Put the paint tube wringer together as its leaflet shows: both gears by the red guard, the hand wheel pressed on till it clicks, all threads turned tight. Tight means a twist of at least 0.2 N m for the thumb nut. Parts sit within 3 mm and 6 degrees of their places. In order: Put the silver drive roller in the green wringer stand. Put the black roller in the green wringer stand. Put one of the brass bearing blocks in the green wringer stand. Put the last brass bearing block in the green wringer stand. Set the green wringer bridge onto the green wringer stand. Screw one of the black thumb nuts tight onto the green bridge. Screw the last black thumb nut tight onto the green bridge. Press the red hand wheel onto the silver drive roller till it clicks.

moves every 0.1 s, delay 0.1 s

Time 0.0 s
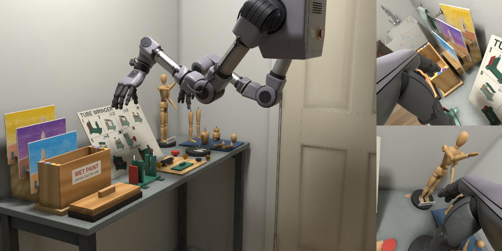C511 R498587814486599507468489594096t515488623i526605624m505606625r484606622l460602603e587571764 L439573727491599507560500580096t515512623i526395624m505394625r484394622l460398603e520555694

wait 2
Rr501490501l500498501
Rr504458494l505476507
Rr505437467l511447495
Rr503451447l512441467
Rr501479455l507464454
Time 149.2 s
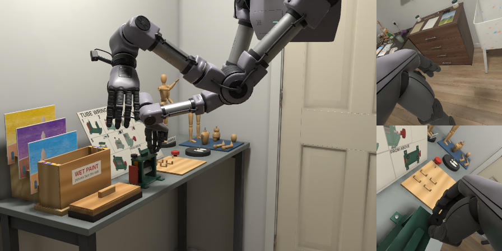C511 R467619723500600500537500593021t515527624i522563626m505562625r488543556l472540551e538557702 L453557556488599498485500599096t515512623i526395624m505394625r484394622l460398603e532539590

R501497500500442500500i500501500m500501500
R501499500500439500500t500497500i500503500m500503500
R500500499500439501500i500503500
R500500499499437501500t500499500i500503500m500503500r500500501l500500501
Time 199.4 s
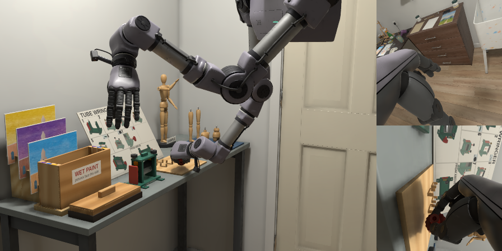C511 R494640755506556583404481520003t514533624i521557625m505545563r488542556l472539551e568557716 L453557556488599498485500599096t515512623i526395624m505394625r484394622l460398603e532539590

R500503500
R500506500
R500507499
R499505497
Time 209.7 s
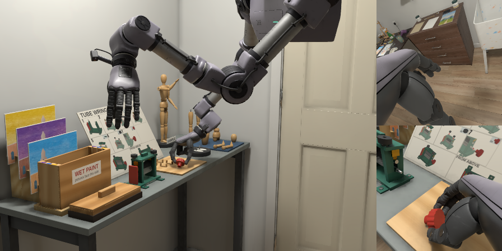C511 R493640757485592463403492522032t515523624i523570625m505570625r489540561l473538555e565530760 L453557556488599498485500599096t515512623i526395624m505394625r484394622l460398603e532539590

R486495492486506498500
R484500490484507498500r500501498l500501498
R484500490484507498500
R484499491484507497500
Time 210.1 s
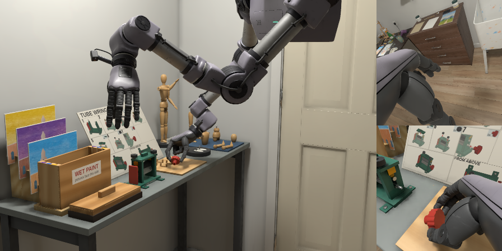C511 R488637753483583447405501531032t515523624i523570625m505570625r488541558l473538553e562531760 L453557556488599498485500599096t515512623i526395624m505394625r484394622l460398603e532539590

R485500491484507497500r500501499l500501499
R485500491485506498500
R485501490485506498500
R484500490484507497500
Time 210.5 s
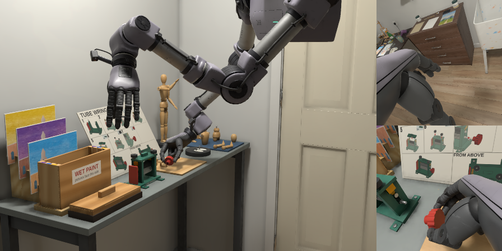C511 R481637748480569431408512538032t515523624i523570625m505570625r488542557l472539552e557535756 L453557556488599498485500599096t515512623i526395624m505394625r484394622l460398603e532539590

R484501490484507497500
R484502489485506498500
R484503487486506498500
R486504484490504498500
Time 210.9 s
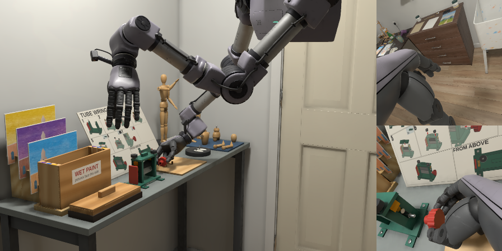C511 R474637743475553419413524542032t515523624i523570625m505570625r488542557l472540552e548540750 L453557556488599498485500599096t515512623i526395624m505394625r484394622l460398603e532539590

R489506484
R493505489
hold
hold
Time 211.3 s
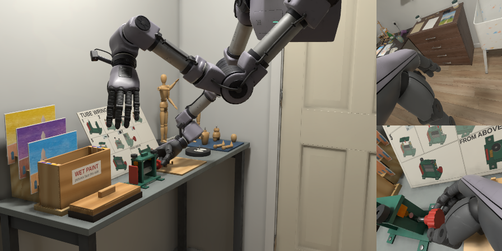C511 R470638738474548416414528543032t515523624i523570625m505570625r488542557l472540552e542543744 L453557556488599498485500599096t515512623i526395624m505394625r484394622l460398603e532539590

hold
hold
hold
R500500499499503500500
R500501497499505501500
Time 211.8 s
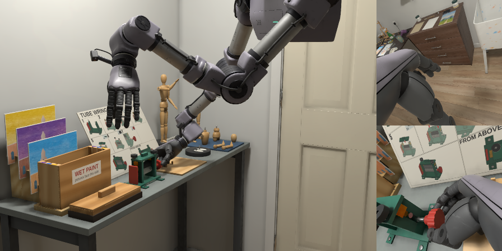C511 R470638738474548416414528543032t515523624i523570625m505570625r488542557l472540552e542543744 L453557556488599498485500599096t515512623i526395624m505394625r484394622l460398603e532539590

R500501495
R499500496
R497499497
R498500497
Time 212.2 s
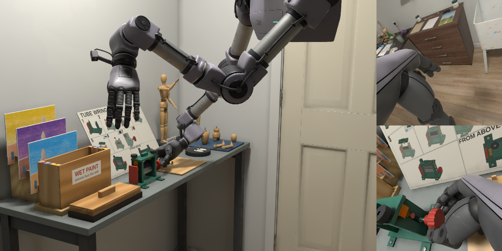C511 R469638736470547417416528546032t515523624i523570625m505570625r488542557l472540552e545544744 L453557556488599498485500599096t515512623i526395624m505394625r484394622l460398603e532539590

hold
hold
hold
R499500497t503526493i499486497m500488496r500501499l500501499
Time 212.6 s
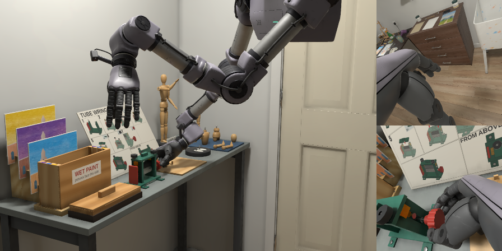C511 R469638736470547417416528546032t515523624i523570625m505570625r488542557l472540552e545544744 L453557556488599498485500599096t515512623i526395624m505394625r484394622l460398603e532539590

R497500494t504536486i498480494m500483493
R496500492t505538485m500482493
R495500492t505538485i498479494m500481493
R495500491t505538485i498478493
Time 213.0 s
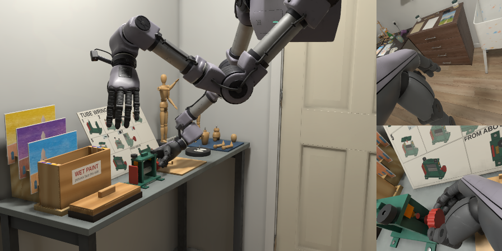C511 R468638733470547417416528546031t515524624i523570625m505570625r488543556l472540551e545544744 L453557556488599498485500599096t515512623i526395624m505394625r484394622l460398603e532539590

R493500489
R492500485
R490500483
R490500482
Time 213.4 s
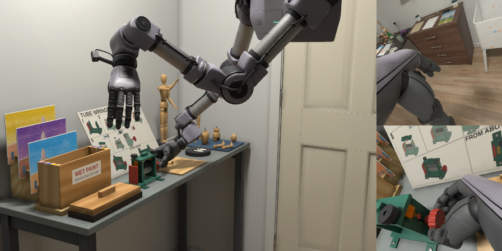C511 R468638733470548418416528547031t513523624i522569625m505569625r488543556l472540551e546544744 L453557557489599499485500599096t515512623i526395624m505394625r484394622l460398603e532539590

hold
hold
R497501493
R501501501
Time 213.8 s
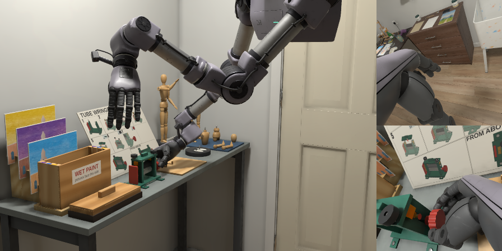C511 R467638733470549418416528547031t513523624i522569625m505569625r488543556l472540551e547544744 L453558557489599499485500599096t515512623i526395624m505394625r484394622l460398603e532539590

R502501503
R503501504
hold
R502500503t504539485i498480494
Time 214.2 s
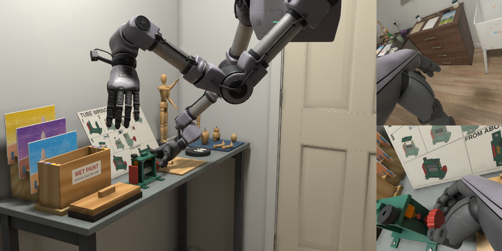C511 R468638734470547417416528546031t515523624i522569625m505569625r488543556l472540551e545544744 L453557556488599498485500599096t515512623i526395624m505394625r484394622l460398603e532539590

hold
hold
R501501502t501521495i499489498m500490497
R501501501t501500500i500499500m500499500
R501500500t500499500i500501500m500501500
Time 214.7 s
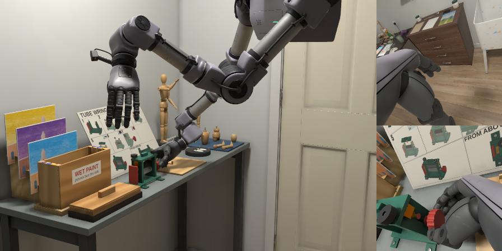C511 R468638734470547417416528546032t514522624i522569626m505569625r488543556l472540551e545544744 L452557556488599498485500599096t515512623i526395624m505394625r484394622l460398603e532539590

R501500499
Rt500500499i500501500m500501500
R501500503
R507500514t500496500i500504500m500504500
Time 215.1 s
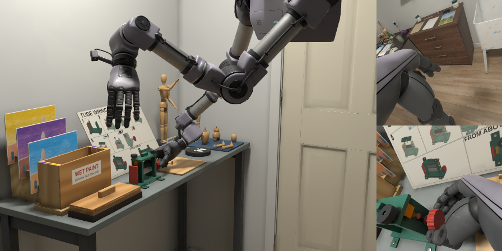C511 R468638734470547417416528546036t515520624i523572626m505571626r488543556l472540551e545544744 L452557556488599498485500599096t515512623i526395624m505394625r484394622l460398603e532539590

R512497527t500492500i501509499m500508499r500498505l500499504
R510486538t500491500i501511499m500510499r500499505
R503474542t500491500i501511500m500511500r500499505l500499504
R498465544t500491500i501510500m500511500r500499505l500499504
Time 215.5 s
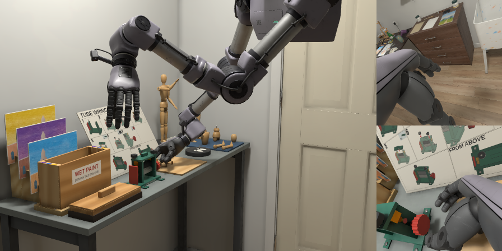C511 R472635745470547417416528547054t515512624i524582625m505580625r488542560l472539554e544541747 L453557556488599498485500599096t515512623i526395624m505394625r484394622l460398603e532539590

R497465541t500491500i501510500m500511500r500499505l500499504
R497477526t500490500i501510500m500511500r500499504l500499503
Rt500489500i501510500m500510500l500499502
hold
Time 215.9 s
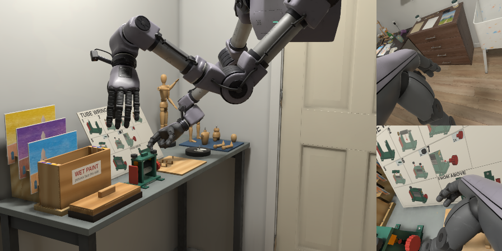C511 R471623760470548417416528546080t515500624i525595625m505595625r489540566l473538559e546533758 L452557556488599498485500599096t515512623i526395624m505394625r484394622l460398603e532539590

Ri500502500
hold
hold
hold
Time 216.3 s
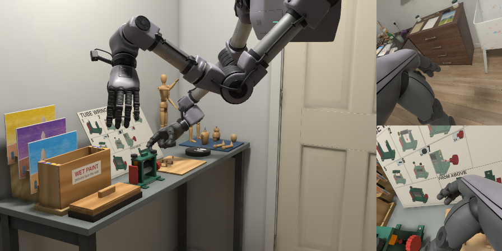C511 R471623759470547417416528546090t514494624i525599625m505599625r489540566l473538559e546533757 L453557556488599498485500599096t515512623i526395624m505394625r484394622l460398603e532539590

hold
hold
hold
hold
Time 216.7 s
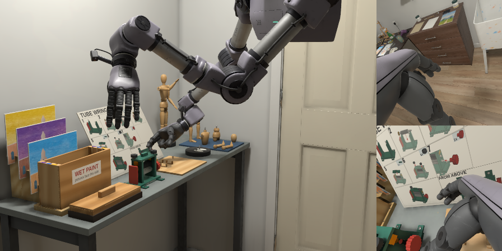C511 R471623759470547417416528546090t514494624i525599625m505599625r489540566l473538559e546533757 L453557556488599498485500599096t515512623i526395624m505394625r484394622l460398603e532539590

hold
hold
hold
hold
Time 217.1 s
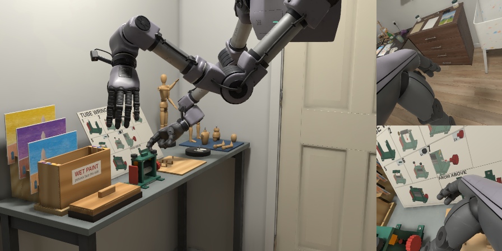C511 R471623759470547417416528546090t514494624i525599625m505599625r489540566l473538559e546533757 L453557556488599498485500599096t515512623i526395624m505394625r484394622l460398603e532539590

done
